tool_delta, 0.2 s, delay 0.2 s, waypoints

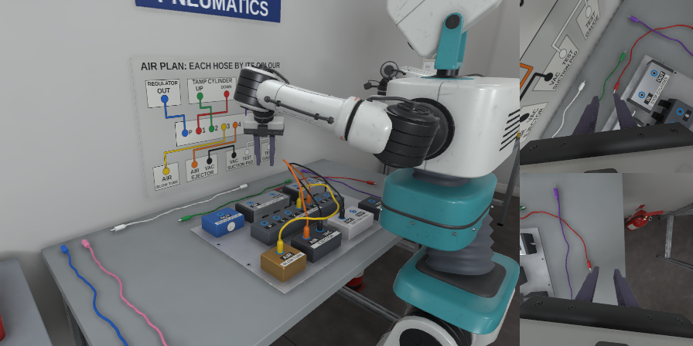R 485 290 1272, 0 100 0, 86 0 50, 36. L 22 338 1087, 4 96 28, 99 0 -14, 36. Base. Camera 462, 0 33 94, 100 -1 0

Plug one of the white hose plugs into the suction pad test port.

R500500500500500500500 L528443538497534506500 B499500500
